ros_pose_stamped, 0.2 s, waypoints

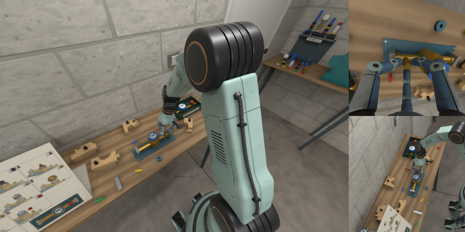R 419 -38 73, 1 21 -98, 37 91 20, 24, tips 0 -20 146, 17 11 147, -17 10 147. Base. Camera 38 163 655, 56 -40 -73, -58 -81 0
pose: {position: {x: 0.4186, y: -0.0377, z: 0.0730}, orientation: {x: -0.186, y: -0.977, z: -0.103, w: 0.017}}
gripper: {position: 0.0240}
thumb: {thumb_x: 0.0000, thumb_y: -0.0203, thumb_z: 0.1464}
index: {index_x: 0.0170, index_y: 0.0106, index_z: 0.1465}
middle: {middle_x: -0.0172, middle_y: 0.0098, middle_z: 0.1466}
base: {forward: 0.0000, left: 0.0000, turn_left: 0.000}

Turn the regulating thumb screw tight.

pose: {position: {x: 0.4186, y: -0.0378, z: 0.0730}, orientation: {x: -0.184, y: -0.978, z: -0.102, w: 0.016}}
gripper: {position: 0.0236}
thumb: {thumb_x: 0.0000, thumb_y: -0.0204, thumb_z: 0.1464}
index: {index_x: 0.0165, index_y: 0.0103, index_z: 0.1465}
middle: {middle_x: -0.0171, middle_y: 0.0096, middle_z: 0.1467}
base: {forward: 0.0001, left: 0.0000, turn_left: 0.000}
